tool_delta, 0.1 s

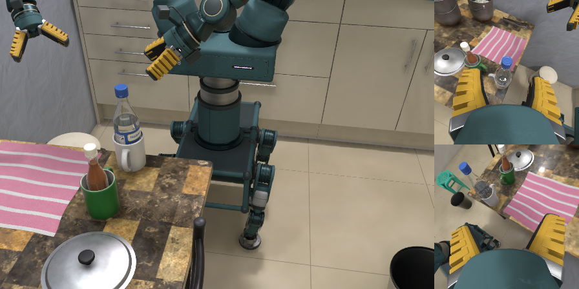R -444 510 1028, 43 68 -60, -86 11 -50, 87. L -150 482 916, -80 59 -14, -17 1 99, 69. Camera 780, 1 62 79, 100 -1 0

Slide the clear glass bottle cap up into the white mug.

R500500500 L501500498500500499499
